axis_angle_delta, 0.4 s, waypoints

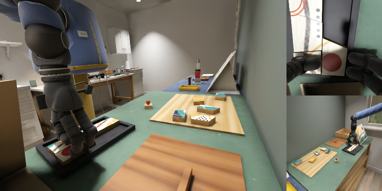R 617 -578 38, 0 0 -100, 98 -21 0, 49, tips 0 -36 159, 15 35 160, -15 34 161. Camera 929 -769 242, -43 87 -25, 90 42 -7

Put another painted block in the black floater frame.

position: 3.2 2.6 4.0; rotation: -0.41 -0.61 0.67 12.2; gripper: 4.9; thumb: 0.0 0.0 0.0; index: 0.0 0.0 0.0; middle: 0.0 0.0 0.0
